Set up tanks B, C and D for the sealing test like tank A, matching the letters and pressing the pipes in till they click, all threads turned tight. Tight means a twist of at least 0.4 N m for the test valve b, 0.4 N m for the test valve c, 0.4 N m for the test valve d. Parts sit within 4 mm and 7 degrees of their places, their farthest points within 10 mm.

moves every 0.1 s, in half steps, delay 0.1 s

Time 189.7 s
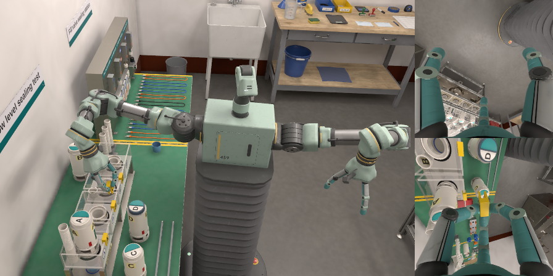C539 R417759494532593485584464459014t500484647i514508646m488506646e398717572 L632731467500600500407500536142t500582647i571459647m429459647e678703511

B498505468
B497508454
B497510442
B497512432
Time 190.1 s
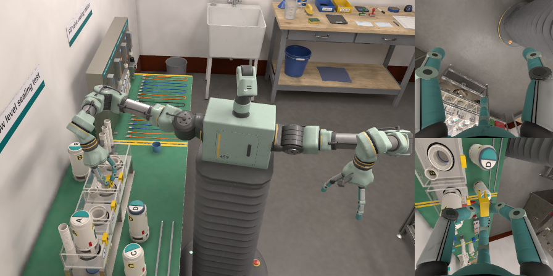C539 R414759504531593482580464452014t500484647i514508646m488506646e402717584 L627731460500600500410500543142t500582647i571459647m429459647e676703501

B497512426
B496513423
B496513424
B496512427
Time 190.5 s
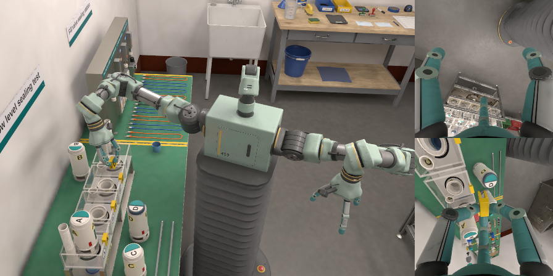C539 R413759532527593476569464437014t500484647i514508646m488506646e417717612 L612731446500600500421500561142t500582647i571459647m429459647e668703475

B497510435
B497509445
B498507458
B499505473
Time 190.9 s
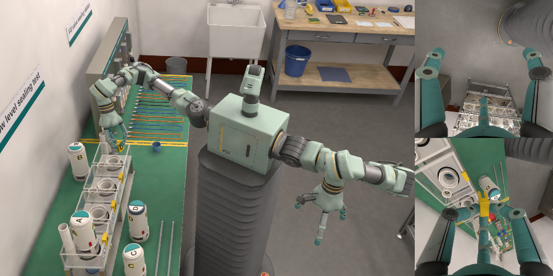C539 R416759557522593472556464425014t500484647i514508646m488506646e435717635 L595731435500600500433500575142t500582647i571459647m429459647e655703453

B500502488
B500500490
B500499480
B501499464
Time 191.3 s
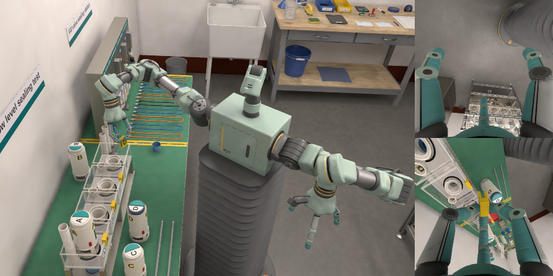C539 R417759564520593471552464422014t500484647i514508646m488506646e440717641 L590731432500600500438500578142t500582647i571459647m429459647e651703447

B501499450
B501499439
Rt500508496i495494497 B501499430
B502499425
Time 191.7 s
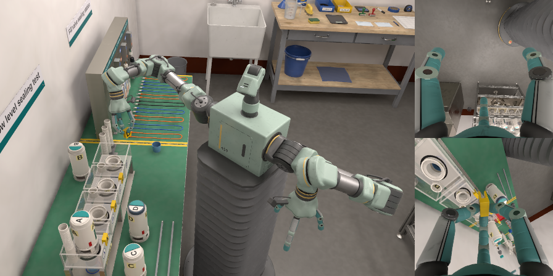C539 R419759582516593468541464416014t500484647i514508646m488506646e452717655 L573731429500600500448500586142t500582647i571459647m429459647e636703436

B502499423
B501499425
B501499430
B501499439
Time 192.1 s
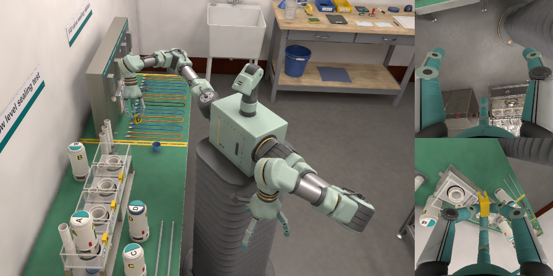C539 R428759610509593465522464409014t500485646i514509646m488506646e476717674 L545731427500600500468500595142t500582647i571459647m429459647e608703420

B501499450
B501499464
B501499479
L504498497
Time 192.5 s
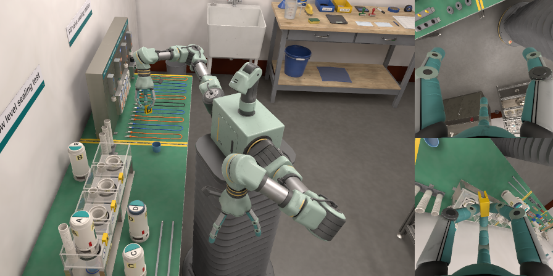C539 R437759628503593464508464407014t500485646i514509646m488506646e495717685 L526731430500600500483500598142t500582647i571459647m429459647e587703414

hold
hold
hold
hold
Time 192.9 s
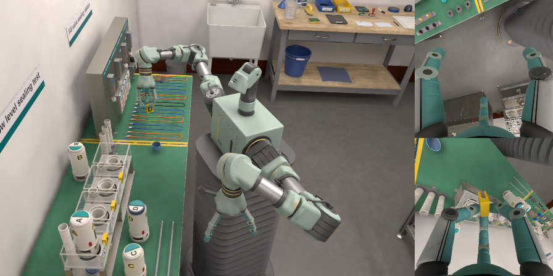C539 R438759630503593464507464407014t500485646i514509646m488506646e496717685 L524731431500600500484500599142t500582647i571459647m429459647e585703414

hold
hold
R494508490502492501500
R486520479504482502500
R475536462505470503500
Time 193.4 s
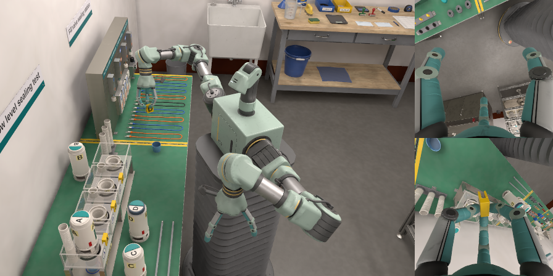C539 R438759630503593465508465407014t500485646i514509646m488506646e496717685 L524731431500600500484500599142t500582647i571459647m429459647e585703414

R467546451507462504500
R461554444506456505500
R458558442506454505500
R459558440505452507500
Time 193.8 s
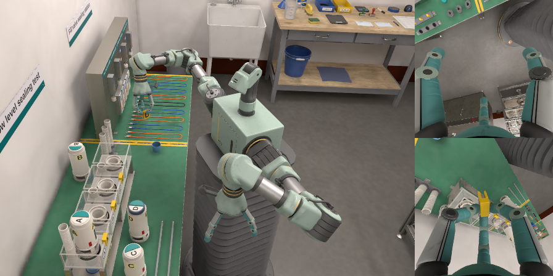C539 R433765623508595469525468409014t500485646i514509646m488506646e485722682 L524731431500600500484500599142t500582647i571459647m429459647e585703414

R459560440507452508500
R461558441507452508500
R459558440507452508500
R459558440504452509500
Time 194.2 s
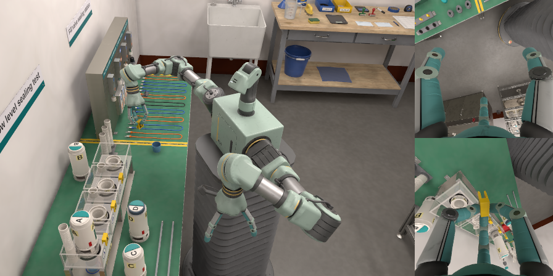C539 R426776613512596475551472418014t500485646i514509646m488506646e469732674 L524731431500600500484500599142t500582647i571459647m429459647e585703414

R459560440504452509500
R459560440504454509500
R461560441504454509500
R463558445502456510500
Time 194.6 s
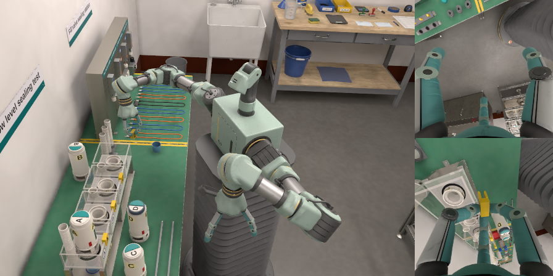C539 R420784605514597480569476431014t500485646i514509646m488506646e461738667 L524731430500600500484500599142t500582647i571459647m429459647e585703414

R468556449502460510500
R477552466501472507500
R488546480t501506497i494493496m502500499
R495536493
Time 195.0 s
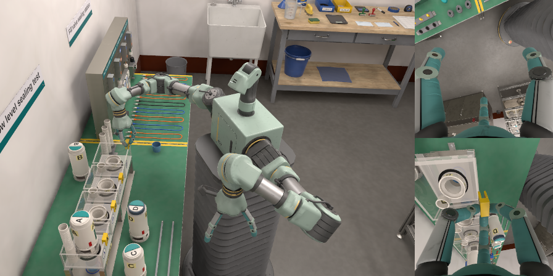C539 R414794597513598484584480449014t500485646i514509646m488507646e453746658 L524731430500600500484500599142t500582647i571459647m429459647e585703414

R501524498
R502512501
hold
hold
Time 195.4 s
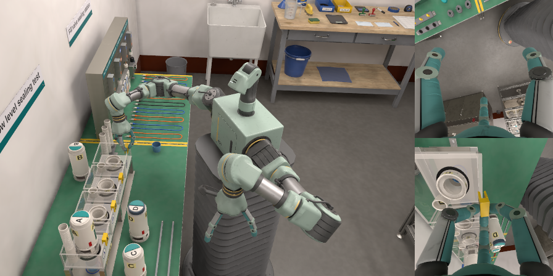C539 R414798596513598484584481450014t500485646i514508646m489507646e454748657 L524731431500600500484500599142t500582647i571459647m429459647e585703414

R503498499500498500500
hold
hold
hold
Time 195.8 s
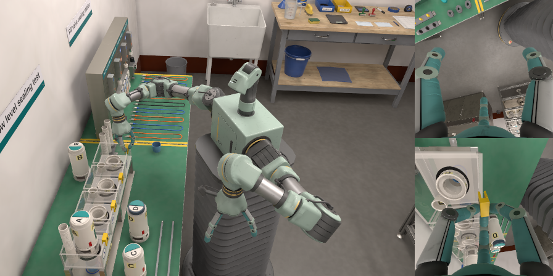C539 R414799596513598485585481451014t500485646i514508646m489507646e453748657 L524731430500600500484500599142t500582647i571459647m429459647e585703414

R501506498501502498500
R500514496501504498500
R500522496
R499526497
R500526500
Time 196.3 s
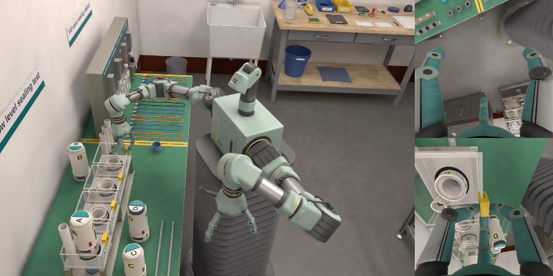C539 R414801595514598485584480449014t500485646i514508646m489507646e453749656 L524731430500600500484500599142t500582647i571459647m429459647e585703414

R502526501
R502526501
R502524501t500505498i496495498m501499500
R502518501t500502499i498498499
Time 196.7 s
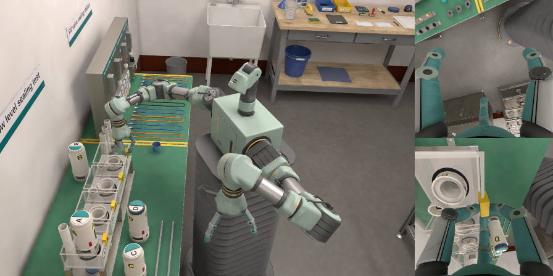C539 R413805595514598485584480449014t500485646i514508646m489507646e453751656 L524731430500600500484500599142t500582647i571459647m429459647e585703414

Rt500499500i501500500m499500500
R502502501500500500500t500498500i502501500m498501500
Rt500497500i503501500m496502500
Rt500496500i504502500m495503500
